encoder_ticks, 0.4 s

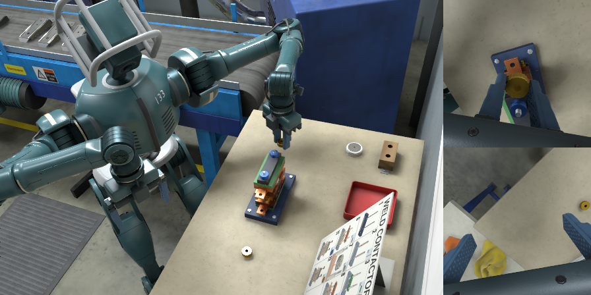R joints 127 42 -99 107 -59 97 -115, 385 -158 277, 0 0 -100, 0 100 0, 110. L joints 120 75 -106 126 -76 96 141, 343 305 163, 0 -1 -100, 100 0 0, 28. Torso joints 367. Base. Camera 1063 -327 1076, -62 37 -69, 59 80 -11
3493,2523,923,3270,1377,3154,745,110,3412,2902,838,3478,1183,3136,3647,28,367,0,0,2048

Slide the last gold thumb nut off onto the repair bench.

3493,2523,923,3270,1377,3154,745,110,3327,3062,816,3488,1059,3109,3078,0,367,0,0,2048
